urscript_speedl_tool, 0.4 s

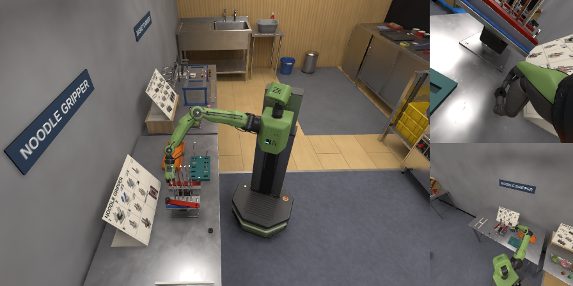R -287 1176 984, 0 100 0, 0 0 -100, 12, tips 17 27 107, 18 65 108, 6 44 65, -10 42 57. Base. Camera 1973, -1 65 76, 100 2 0

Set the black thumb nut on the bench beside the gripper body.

speedl(in_tool([0.000, -0.002, 0.028, 0.00, 0.00, 0.19]), a=5)
rq_move(255)
set_thumb([0.000, 0.000, 0.000])
set_index([0.000, 0.000, 0.000])
set_middle([0.000, 0.000, 0.000])
set_ring([0.000, 0.000, 0.000])
set_base([0.000, 0.000, 0.000])
